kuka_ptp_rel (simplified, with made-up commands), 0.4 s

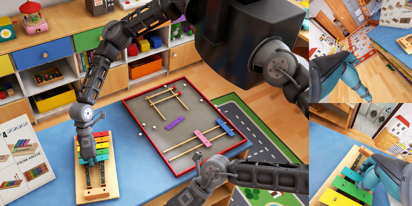R joints 53 32 -87 68 88 -41 -42, 534 -140 53, -7 -13 -99, 35 93 -15, 22, tips 15 28 124, 24 65 126, 6 66 125, -10 43 56. L joints 33 83 -62 130 30 -52 67, 429 319 239, 0 0 -100, -100 0 0, 96, tips 15 12 123, 21 -106 124, 4 -106 125, -13 -107 122. Torso joints 509. Camera 716 664 1171, -36 -61 -71, -86 50 1

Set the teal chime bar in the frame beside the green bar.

R: PTP_REL {A1 0.07, A2 0.14, A3 -0.01, A4 0.25, A5 -0.08, A6 -0.06, A7 0.18}
R: GRIP(26.4)
R: SET_thumb({thumb_x 0.0, thumb_y -4.1, thumb_z 0.0})
R: SET_index({index_x 0.0, index_y 4.7, index_z 0.2})
R: SET_middle({middle_x 0.0, middle_y 3.0, middle_z 0.0})
R: SET_ring({ring_x 0.0, ring_y -1.1, ring_z 2.0})
